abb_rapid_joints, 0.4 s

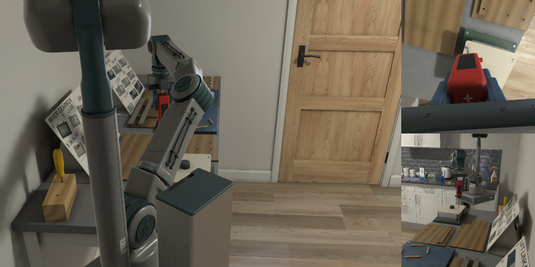R joints -94 -56 -103 61 -55 97 7, 405 -505 292, -1 0 -100, -57 -82 1, 42. Torso joints 558. Base. Camera -539 499 842, 55 -71 -44, -79 -61 1
MoveAbsJ [-93.6,-55.9,-102.9,60.7,-55.0,97.1,7.3], vmax, fine, tool0;
g_MoveTo 41.9;
Set_torso [558.2];
Set_base [0.0,0.0,0.0];

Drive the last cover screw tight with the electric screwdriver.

MoveAbsJ [-92.8,-56.0,-102.7,62.1,-54.9,96.0,8.0], vmax, fine, tool0;
g_MoveTo 32.0;
